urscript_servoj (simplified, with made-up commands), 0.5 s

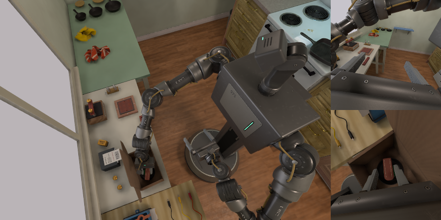R joints 75 6 -113 58 -36 5 -101, 630 -10 89, 17 40 -90, 92 -39 0, 44. L joints 38 37 -56 143 -39 -18 -120, 311 -20 365, 5 -97 -23, -99 -2 -13, 110. Torso joints 880. Base. Camera 533 172 1220, -15 -42 -90, -90 42 -4
right: servoj([1.3138, 0.1028, -1.9754, 1.0119, -0.6296, 0.0943, -1.7574])
right: rq_move(153)
left: servoj([0.6578, 0.6398, -0.9752, 2.4986, -0.6752, -0.3155, -2.0911])
left: rq_move(0)
set_torso([0.880])
set_base([0.000, 0.000, 0.0000])

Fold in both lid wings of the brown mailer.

right: servoj([1.2970, 0.0884, -1.9871, 0.9761, -0.6159, 0.1089, -1.7673])
left: servoj([0.6318, 0.6414, -0.9729, 2.4797, -0.6689, -0.3028, -2.1274])
set_torso([0.919])
set_base([0.000, 0.000, 0.0002])
